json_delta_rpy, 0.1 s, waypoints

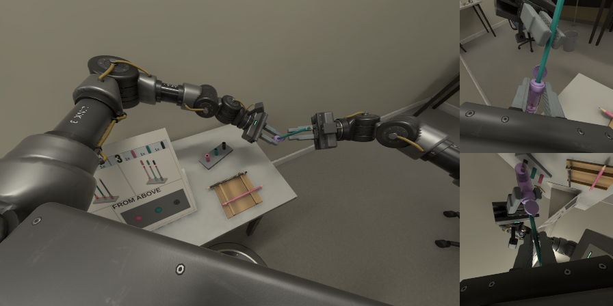R 518 -89 196, -23 96 -15, -79 -28 -54, 14. L 548 -50 135, 0 -89 -46, -92 18 -36, 23. Base. Head 14 52. Camera 123 18 549, 60 15 -78, 25 -97 0

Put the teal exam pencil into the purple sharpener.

{"right": {"position": {"x": -0.1, "y": 0.1, "z": -0.4}, "rotation": {"roll": -0.1, "pitch": 0.4, "yaw": -0.7}, "grip": 0.18}, "left": {"position": {"x": -0.2, "y": 0.2, "z": 0.1}, "grip": 0.00}, "base": {"forward": 0.2, "left": 0.0, "turn_left": 0.0}, "head": {"pan": -0.7, "tilt": 0.0}}
